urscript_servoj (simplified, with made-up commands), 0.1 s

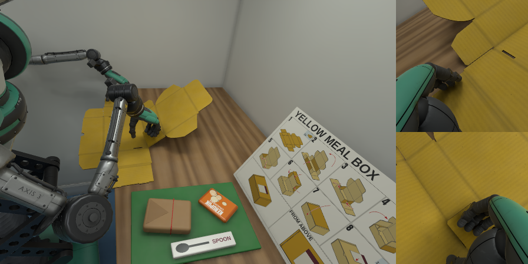R joints 52 21 -51 116 35 -92 44, 451 30 851, -15 10 -98, 92 39 -11, 44, tips 15 18 124, 21 76 125, 5 77 126, -12 77 122, -28 79 110. L joints -19 56 29 118 82 -61 -9, 426 353 817, -3 -25 -97, -95 31 -5, 96, tips 15 13 122, 21 -106 124, 4 -106 125, -12 -107 121, -28 -104 102. Torso joints 192. Base. Camera 319 -631 1350, 40 71 -58, 91 -40 13
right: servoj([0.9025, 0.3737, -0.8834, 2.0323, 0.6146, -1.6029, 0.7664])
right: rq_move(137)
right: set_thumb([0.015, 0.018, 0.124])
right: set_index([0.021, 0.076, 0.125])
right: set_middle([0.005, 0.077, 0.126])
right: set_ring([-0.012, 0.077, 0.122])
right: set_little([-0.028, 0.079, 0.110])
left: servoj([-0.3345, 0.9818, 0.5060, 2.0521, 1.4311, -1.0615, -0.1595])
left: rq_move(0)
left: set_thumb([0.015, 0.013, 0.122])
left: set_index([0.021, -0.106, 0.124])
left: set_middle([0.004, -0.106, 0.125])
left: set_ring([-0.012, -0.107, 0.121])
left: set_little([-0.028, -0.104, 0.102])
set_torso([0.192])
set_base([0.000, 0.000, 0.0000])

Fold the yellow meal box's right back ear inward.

right: servoj([0.9131, 0.3663, -0.8820, 2.0235, 0.6195, -1.6076, 0.7610])
right: rq_move(136)
right: set_thumb([0.015, 0.017, 0.124])
right: set_index([0.021, 0.077, 0.125])
right: set_middle([0.005, 0.078, 0.126])
right: set_ring([-0.012, 0.076, 0.122])
left: servoj([-0.3382, 0.9589, 0.4808, 2.0308, 1.4296, -1.0362, -0.1901])
left: rq_move(18)
left: set_thumb([0.012, 0.007, 0.122])
left: set_middle([0.001, -0.102, 0.127])
left: set_ring([-0.013, -0.107, 0.122])
set_torso([0.191])
set_base([0.000, 0.000, 0.0005])
